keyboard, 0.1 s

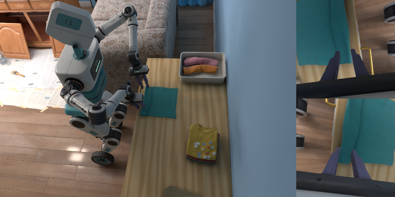R -212 1437 1018, 25 95 17, 96 -23 -14, 33. L -187 1438 1194, 18 95 -24, -97 22 14, 33. Base. Camera 1493, -9 79 60, 99 11 0

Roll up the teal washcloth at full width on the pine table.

-
